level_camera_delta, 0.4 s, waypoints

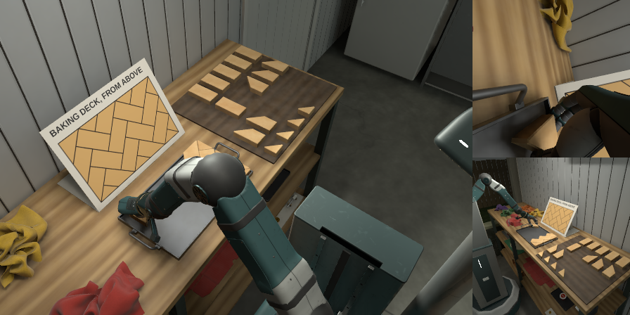R -265 1087 715, 8 89 45, -98 -1 20, 39, tips 15 18 124, 21 75 125, 5 70 126. Base. Camera 1114, 2 76 65, 100 -3 0

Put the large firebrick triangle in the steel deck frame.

R500503499500500500485t501512498i500492499m500496499 B500500500
